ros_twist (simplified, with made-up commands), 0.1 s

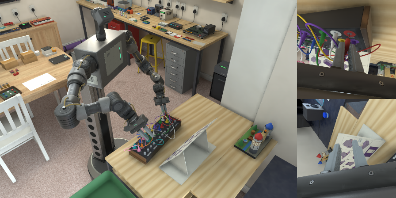R 573 -400 1185, 70 0 -71, -67 -34 -66, 25. L 470 121 895, 49 -51 -71, 68 73 -6, 10. Base. Camera 938 -1172 2115, -34 71 -62, 91 42 -2

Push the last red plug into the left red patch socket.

right_twist: {linear: {x: 0.000, y: 0.000, z: 0.000}, angular: {x: 0.00, y: 0.00, z: 0.00}}
right_gripper: {position: 0.025}
left_twist: {linear: {x: 0.003, y: 0.000, z: -0.016}, angular: {x: 0.00, y: 0.00, z: 0.00}}
left_gripper: {position: 0.000}
cmd_vel: {linear: {x: 0.000, y: 0.000}, angular: {z: 0.00}}
